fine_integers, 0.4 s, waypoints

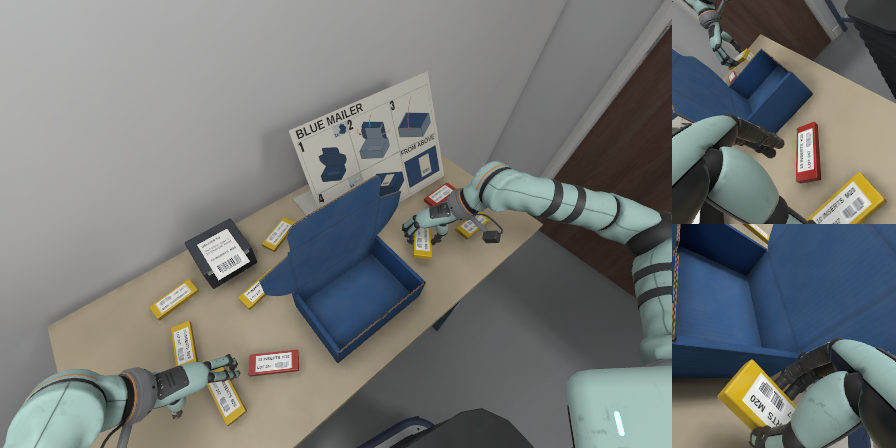R 501 -182 97, 0 0 -100, 56 83 0, 35, tips 13 15 105, 18 62 105, 4 63 105. L 399 316 121, -1 0 -100, -22 98 0, 81, tips 13 10 103, 18 -89 104, 3 -90 105. Base. Camera 225 163 695, 54 -26 -80, -44 -90 -1
50093,-18223,9722,9263,29969,-5,3507,1269,1514,10459,1800,6245,10524,354,6317,10545,39867,31649,12079,3413,-31179,-6,8060,1270,1035,10330,1780,-8902,10426,344,-8953,10525,0,0,0

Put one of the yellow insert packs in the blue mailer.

48206,-10644,12722,2192,31355,-26,2008,1379,3165,10149,1757,5177,10323,360,5746,10410,39924,31648,12043,3439,-31177,-76,8060,1267,1030,10332,1784,-8900,10427,344,-8949,10526,-18,34,4
